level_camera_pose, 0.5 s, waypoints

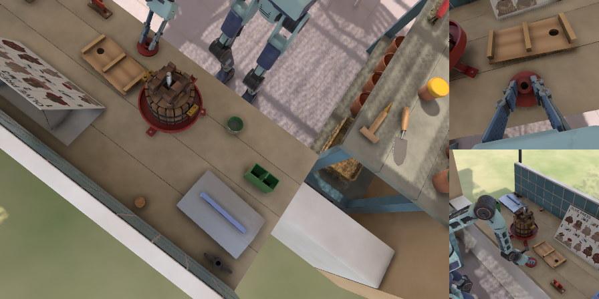R -154 987 700, -39 74 -54, -81 0 59, 34. Base. Camera 1019, 15 96 25, 99 -16 0
R462747425461574446419500559034 B500500500

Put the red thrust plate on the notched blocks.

R462746425461574446419500559022
